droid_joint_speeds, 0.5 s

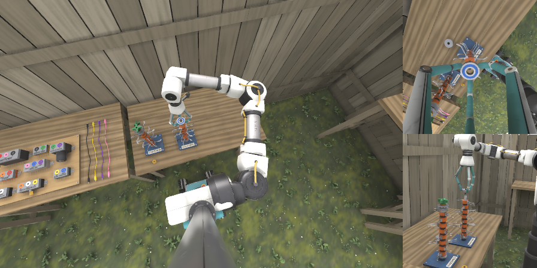R joints 96 27 -82 98 -85 99 68, 464 -8 353, 0 0 -100, -100 -6 0, 44, tips 0 -28 198, 25 15 199, -24 15 199. Torso joints 384. Base. Camera 50 -20 1163, 35 -9 -93, -27 -96 0

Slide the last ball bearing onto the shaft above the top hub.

[-0.12, 0.01, -0.07, 0.03, -0.12, -0.11, 0.00, 0.83, 0.000, -0.004, 0.002, 0.003, 0.003, 0.000, -0.003, 0.003, 0.001, 0.000, 0.000, 0.000, 0.000]
